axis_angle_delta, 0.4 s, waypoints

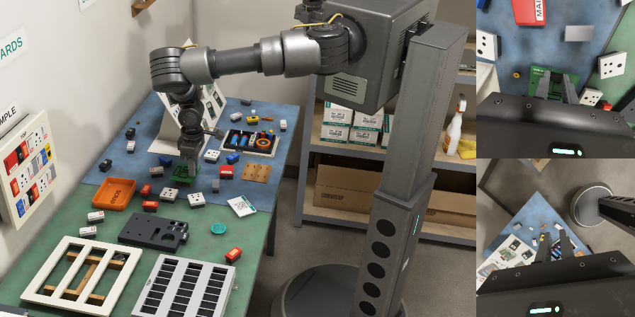R 401 -255 325, 0 0 -100, -100 7 0, 17. L 461 314 53, 0 0 -100, -41 91 0, 23. Base. Camera -475 1345 1045, 49 -66 -56, -80 -60 2

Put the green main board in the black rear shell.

right position: 0.0 -0.1 0.0; rotation: 0.55 -0.77 0.31 0.1
left position: 0.0 -7.5 3.5; rotation: 0.28 0.41 0.87 0.1; gripper: 0.0
base: 0.0 0.0 0.0
